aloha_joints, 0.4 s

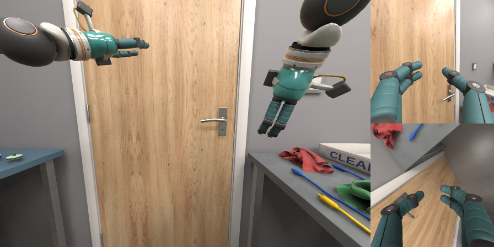R joints 120 57 -106 104 83 -52 -86, 568 -111 191, 51 11 -85, -83 32 -45, 32, tips 0 -25 145, 12 24 146, -12 24 147. L joints 112 95 -111 123 -49 -44 -124, 569 263 419, 88 -36 31, -36 -93 -6, 39, tips 0 29 146, 12 -27 146, -12 -28 147. Torso joints 478. Base. Camera 198 22 242, 96 24 -14, 24 -97 0
[1.963, 1.664, -1.939, 2.147, -0.852, -0.767, -2.169, 0.31, 0.000, 0.029, 0.146, 0.012, -0.027, 0.146, -0.012, -0.028, 0.147, 2.098, 0.999, -1.846, 1.813, 1.447, -0.903, -1.497, 0.25, 0.000, -0.025, 0.145, 0.012, 0.024, 0.146, -0.012, 0.024, 0.147, 0.478, 0.000, 0.000, 0.000]

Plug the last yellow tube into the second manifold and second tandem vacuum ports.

[1.968, 1.669, -1.937, 2.151, -0.849, -0.765, -2.173, 0.31, 0.000, 0.029, 0.146, 0.012, -0.027, 0.146, -0.012, -0.028, 0.146, 2.049, 0.995, -1.885, 1.660, 1.703, -1.009, -1.382, 0.25, 0.000, -0.025, 0.145, 0.012, 0.023, 0.146, -0.012, 0.024, 0.147, 0.477, 0.000, 0.000, 0.000]
